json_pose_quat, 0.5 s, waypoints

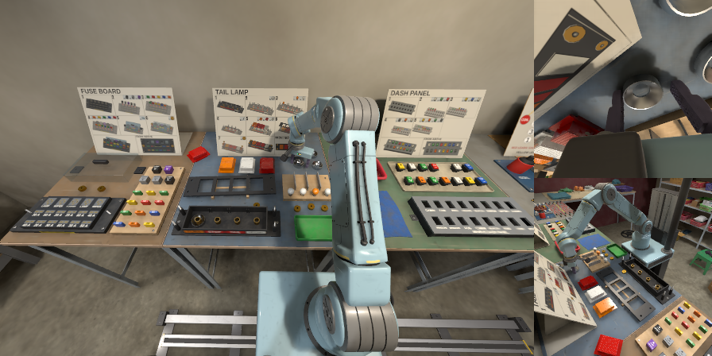R 647 72 15, -1 0 -100, -41 -91 0, 60. Base. Camera 18 186 616, 66 1 -76, 2 -100 0
{"arm": {"position": [0.647, 0.072, 0.015], "rotation": [0.000, 0.978, -0.208, -0.004], "gripper": 0.060}, "base": [0.000, 0.000, 0.000]}

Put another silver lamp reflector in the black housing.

{"arm": {"gripper": 0.037}}
